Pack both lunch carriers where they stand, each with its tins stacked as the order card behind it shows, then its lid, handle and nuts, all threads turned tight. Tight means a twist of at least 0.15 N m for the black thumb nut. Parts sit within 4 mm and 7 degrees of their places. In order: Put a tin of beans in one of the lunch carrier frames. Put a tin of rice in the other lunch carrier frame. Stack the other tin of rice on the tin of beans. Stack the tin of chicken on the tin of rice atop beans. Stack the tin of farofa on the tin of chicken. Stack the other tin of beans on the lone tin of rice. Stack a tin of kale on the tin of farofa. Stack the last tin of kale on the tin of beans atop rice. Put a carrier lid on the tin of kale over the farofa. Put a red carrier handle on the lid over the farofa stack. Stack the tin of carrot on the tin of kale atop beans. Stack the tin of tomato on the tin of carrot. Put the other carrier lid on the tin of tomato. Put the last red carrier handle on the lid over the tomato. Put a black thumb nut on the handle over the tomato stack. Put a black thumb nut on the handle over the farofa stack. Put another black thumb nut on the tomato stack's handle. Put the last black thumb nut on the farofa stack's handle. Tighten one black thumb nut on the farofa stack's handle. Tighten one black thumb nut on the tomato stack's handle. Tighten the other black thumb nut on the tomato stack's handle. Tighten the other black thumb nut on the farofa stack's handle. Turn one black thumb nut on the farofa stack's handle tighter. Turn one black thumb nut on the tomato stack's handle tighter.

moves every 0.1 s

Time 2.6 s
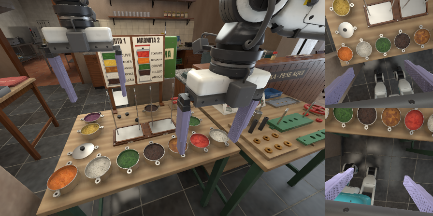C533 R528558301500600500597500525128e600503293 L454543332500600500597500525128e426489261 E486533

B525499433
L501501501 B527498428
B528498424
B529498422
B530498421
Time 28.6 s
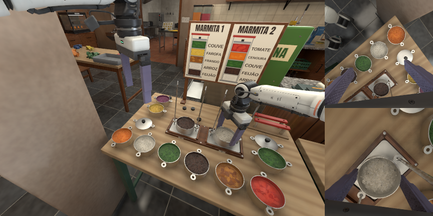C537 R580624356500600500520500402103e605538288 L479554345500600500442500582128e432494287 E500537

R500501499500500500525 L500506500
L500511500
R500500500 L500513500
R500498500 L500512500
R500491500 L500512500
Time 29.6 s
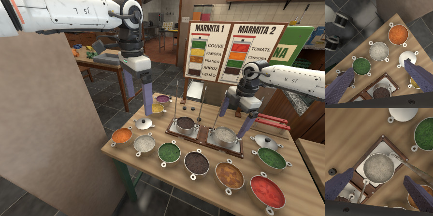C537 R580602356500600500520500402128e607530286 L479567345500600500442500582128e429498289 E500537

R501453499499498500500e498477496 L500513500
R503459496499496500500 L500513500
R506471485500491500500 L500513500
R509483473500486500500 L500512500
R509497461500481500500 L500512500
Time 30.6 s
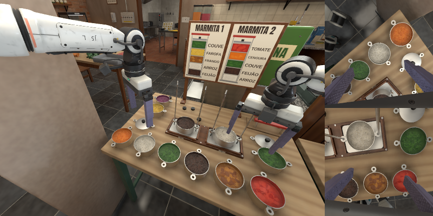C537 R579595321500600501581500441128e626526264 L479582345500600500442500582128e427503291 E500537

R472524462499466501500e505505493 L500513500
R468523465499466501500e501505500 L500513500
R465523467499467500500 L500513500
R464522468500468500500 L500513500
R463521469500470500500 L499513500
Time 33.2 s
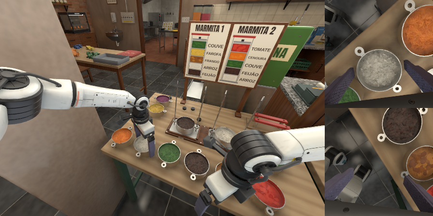C537 R543617284500600500590500543128e616531278 L478631345500600499442501582115e429530299 E500537

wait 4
L500500500500500500490
hold
hold
L500491500500501500500
R500501500 L500480500500503500500
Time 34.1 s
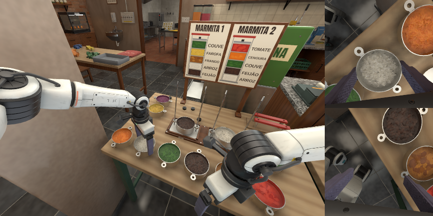C537 R543617284500600500590500543128e616531278 L479628345500600500443500582103e429529299 E500537

L500466500501509500500
L500457500500515500500
L501455500500517500500
L501458499500518500500
L501461500500519500500
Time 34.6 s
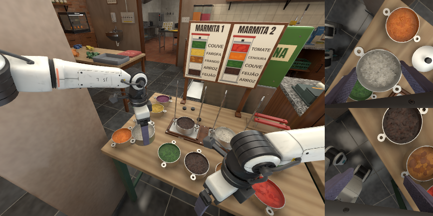C537 R543618284500600500590500543128e616531278 L479606345500600501470500595103e425519297 E500537

L502463500499519500500
L502465500499518500500
L502466500500518500500
L502467500501518500500
L503467499500519500500e504486495
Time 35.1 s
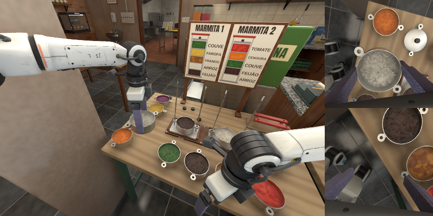C537 R543618284500600500590500543128e616531278 L480588345500600500505500600103e425512294 E500537

L504467499500519501500
R501500500500499500500 L505467499500518501500
L505467499500518500500
R500500500 L505466500500519499500
L507465499500519500500
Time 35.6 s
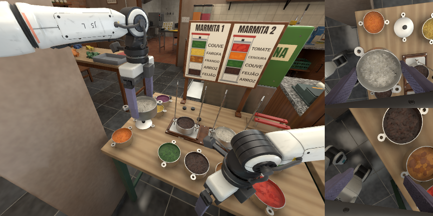C537 R543617284500600500590500544128e616531278 L483569344500600500540500592103e428506292 E500537

L509463498500518500500
L513461498500518500500
L516462498500518500500
L519470497500514500500
L519480497500510500500
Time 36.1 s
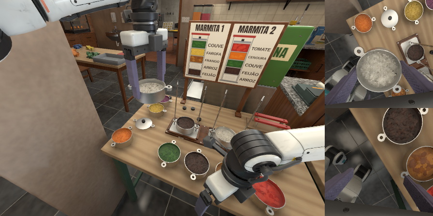C537 R543617285500600500590500544128e616531278 L491550343500600499566500575103e439501291 E500537

L512490498
hold
hold
hold
L500500500 B501500499
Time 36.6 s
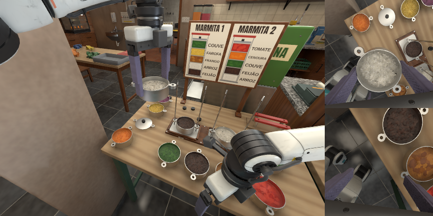C537 R543617284500600500590500544128e616531278 L493549343500600500568500574103e442500291 E500537

B509500491
B523500477
L501501502500501501500 B538499461
R501501502 B549498450
L502500502 B555497444
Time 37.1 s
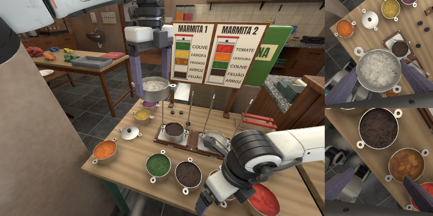C537 R543617284500600500590500544128e614531278 L493549343500600500568500573103e441500286 E500537

B554497444
R500500499500501500500 B548497450
R500500499 B538498461
B523499476
L499498498
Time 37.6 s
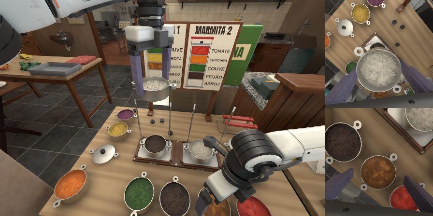C537 R543617284500600500590500543128e615531277 L493549343499600499568501573103e443500289 E500537

R499499498 L498498497
hold
R500500500500499500500
hold
R500500500
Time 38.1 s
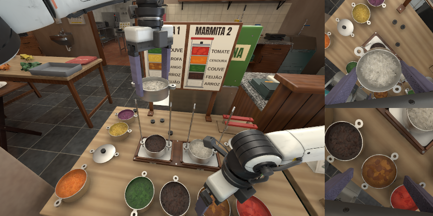C537 R543617284500600500590500544128e616531278 L493549343500600500568500573103e442500290 E500537

hold
hold
L499510498
L498520496
L497525497
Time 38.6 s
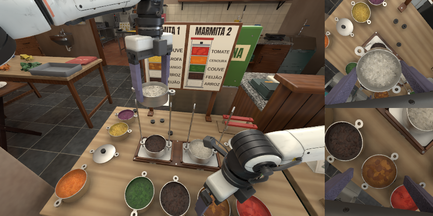C537 R543617284500600500590500544128e616531278 L492555342499600500568500573102e439501291 E500537

L498525499
L499522500
L500518499
L500525500
L500535500
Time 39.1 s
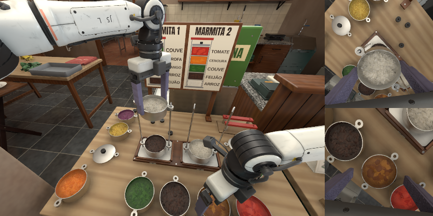C537 R543617284500600500590500544128e616531278 L492569342499600500568500573102e435506294 E500537

L500543500
L500546500
L500547500e496518506
L500547500e499518506
L500547500e500520506
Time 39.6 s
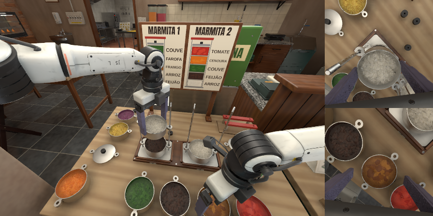C537 R543617284500600500590500544128e616531278 L492595342499600500568501573102e432517297 E500537

L500547500
L500544499
L500538499
L500527500
L499516500
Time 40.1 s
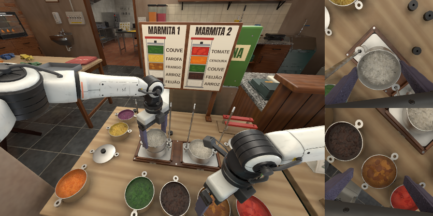C537 R543617284500600500590500544128e616531278 L492614342500600500568500573103e433527300 E500537

L500509499
hold
hold
hold
L500504499499500500500
L501499498498499499500
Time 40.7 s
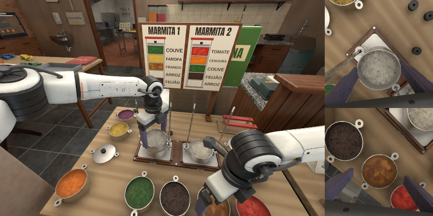C537 R543617284500600500590500544128e616531279 L492614342501600500568500574102e433528300 E500537

L501497498498499498500
L501496498498499498500
L501497499
L500500500
L500503500
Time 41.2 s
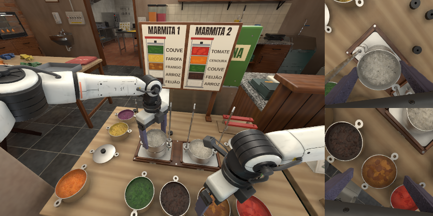C537 R543617284500600500590500544128e616531278 L492614341502600497567500574102e432528300 E500537

L500503500
L500502500
hold
hold
R500507500 L500501500500500500525
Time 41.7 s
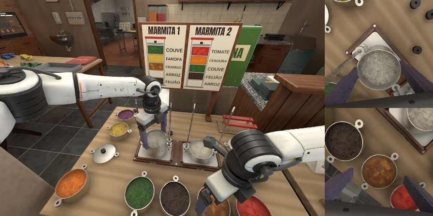C537 R543617284500600500590500544128e616531278 L492614341503600497567500574102e432529300 E500537

R501515500
R501521501
R501525501
R500522500
R500515500500500500469
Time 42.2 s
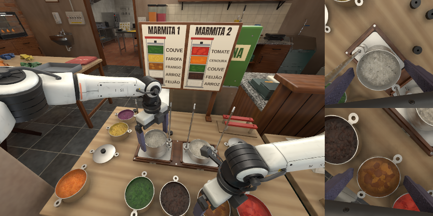C537 R543629284500600500590500544128e615537280 L492615341503600497567500574127e432529300 E500537

R500508500
hold
R500501500
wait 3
R500500500500500500490
hold
hold
R500491500500501500500 L500491500
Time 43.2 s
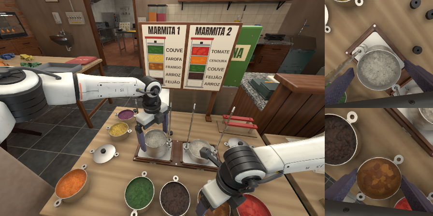C537 R543630285500600500590500544103e614539280 L492615341503600497567500574127e432529300 E500537

R500480500500502500500 L500480500
R499465501500507500500 L500465500
R498453502500511500500e502474495 L500455500
R496447504500514500500e499471496 L499451500
R494446506500517500500e497472497 L497455501
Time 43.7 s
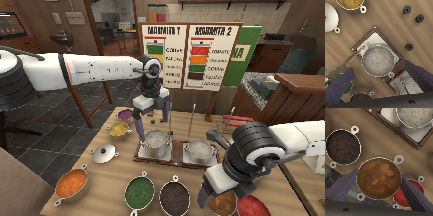C537 R542610286500600500596500530103e616528278 L492595342503600498567500574127e431519298 E500537

R492448509500518500500e494473499 L488467506
R491450511500518500500e491474500 L478481512500501501500
R489454513500518500500e488476502 L466496518
R487457515500519500500e486477504 L458507522500501501500
R485459517500519500500e483477505 L454516523500502501500
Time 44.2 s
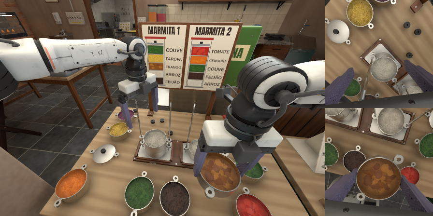C537 R537584292500600500600500495103e611514278 L478587349502600498568500573127e425517296 E500537

R484462519500518500500e481479506 L455520523501502501500
R482464521500518500500e479479506 L456523523
R481466522500519500500 L457525523501501501500
R479469524501519500500 L459529522501502501500
R478471526501518500500 L461532520
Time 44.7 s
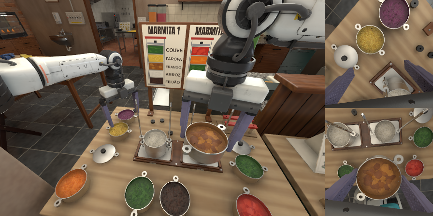C537 R527564303500600499592499460103e598503282 L454600361501600498570500571127e418526296 E500537

R477473528501518500500 L465535518501501501500
R475475529501519501500 L469537516502501501500
R473478531501519501500 L480534511501501501500
R470480534501518500500 L490527506
R468485538501518500500 L497515503
